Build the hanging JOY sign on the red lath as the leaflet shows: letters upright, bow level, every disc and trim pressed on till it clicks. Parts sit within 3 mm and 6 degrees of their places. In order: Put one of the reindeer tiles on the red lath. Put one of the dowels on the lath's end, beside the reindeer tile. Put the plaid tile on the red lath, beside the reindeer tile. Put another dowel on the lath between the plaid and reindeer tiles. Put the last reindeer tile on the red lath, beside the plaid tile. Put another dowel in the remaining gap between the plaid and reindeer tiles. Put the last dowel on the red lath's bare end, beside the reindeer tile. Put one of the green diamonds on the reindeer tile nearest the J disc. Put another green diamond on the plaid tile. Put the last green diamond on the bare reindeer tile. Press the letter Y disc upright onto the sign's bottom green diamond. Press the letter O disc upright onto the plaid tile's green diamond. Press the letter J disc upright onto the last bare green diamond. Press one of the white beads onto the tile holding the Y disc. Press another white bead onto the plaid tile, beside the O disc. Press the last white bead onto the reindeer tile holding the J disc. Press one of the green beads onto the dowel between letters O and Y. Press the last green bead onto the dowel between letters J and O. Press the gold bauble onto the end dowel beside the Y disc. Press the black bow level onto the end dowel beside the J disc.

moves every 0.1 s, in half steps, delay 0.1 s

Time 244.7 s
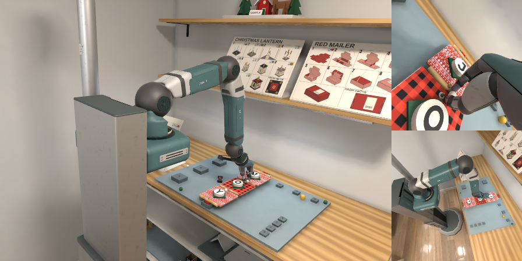C518 R568663569514599502565489576002t516537623i515563625m507544570e528529529

Rm500500497
Rm500500497
Rm500500497
Rm500500497
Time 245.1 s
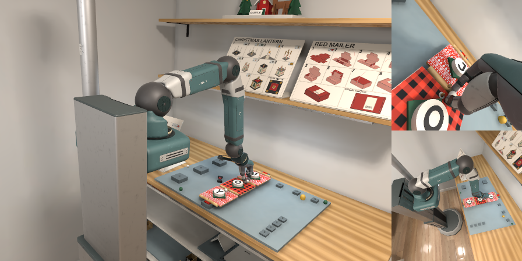C518 R568664569514599502565489576002t516537623i515564625m507544566e528529529

hold
Rm500501498
hold
Rt500501500i501495499m500501500
Rt500496500i501498499m500498503
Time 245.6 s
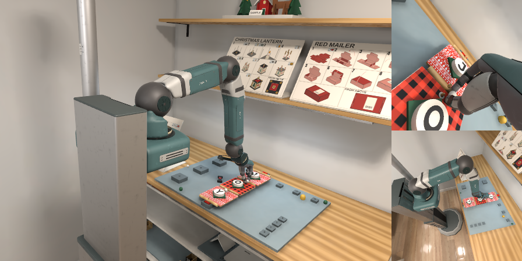C518 R568664569514599502565489576002t516537623i515564625m507545563e528529529

Rt500492501i500502500m499500506
Rt500491501i500502500m499499509
Ri499502501
Rm500500505
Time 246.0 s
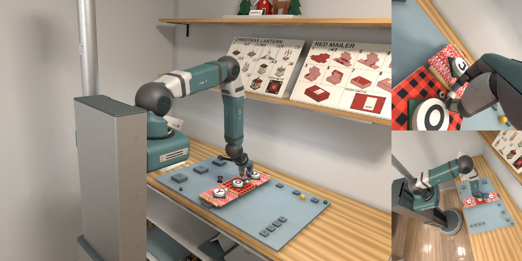C518 R568664569514599501565490576010t515529624i515566625m506543572e528529529

hold
Rt500497501
hold
Rt499497500
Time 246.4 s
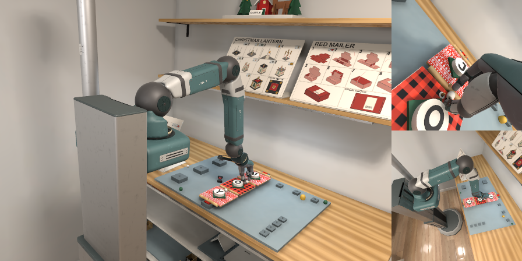C518 R568664569514599501565490576012t515528624i515567626m506543574e528529529

Ri500500499
Ri500499499
Rt500498501i500497500
R500500500t500503500i500496500
Ri500495500
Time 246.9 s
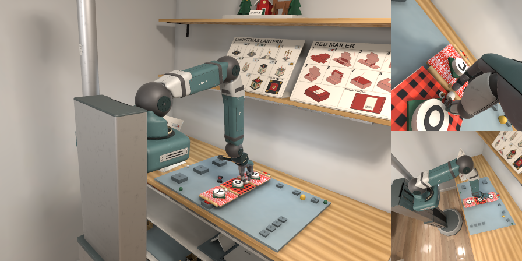C518 R568664569514599501565490576011t515528624i515566626m506544574e528529529

Rt500505500i500500499
Ri500501500
Rt500503500
Rt500501500i500498500
